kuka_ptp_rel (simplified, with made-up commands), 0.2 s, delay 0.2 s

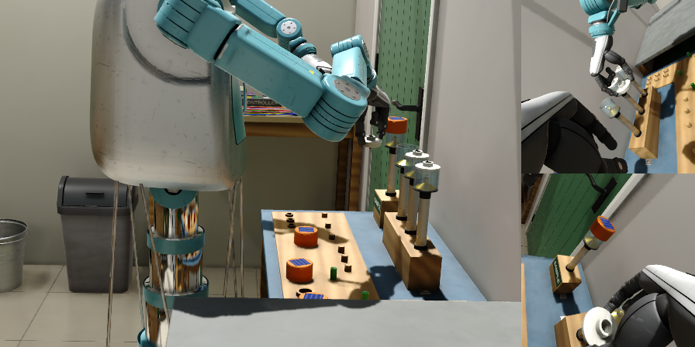R joints 61 9 -71 101 36 -78 40, 430 84 1029, 0 0 -100, 75 66 0, 29, tips 15 17 124, 16 76 125, 7 45 62. L joints 28 101 -51 131 126 -18 -54, 343 293 1063, 17 -20 -97, -60 76 -26, 6, tips 15 -32 124, 16 -62 126, 6 -43 74. Torso joints 411. Base. Camera 133 -1652 1404, 3 97 -26, 100 -2 3

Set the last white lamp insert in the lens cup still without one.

R: PTP_REL {A1 1.94, A2 -2.75, A3 1.17, A4 -8.57, A5 2.08, A6 3.10, A7 -4.74}
R: GRIP(13.9)
L: PTP_REL {A1 -0.05, A2 0.03, A3 0.05, A4 0.07, A5 -0.08, A6 0.05, A7 0.10}
L: GRIP(5.8)
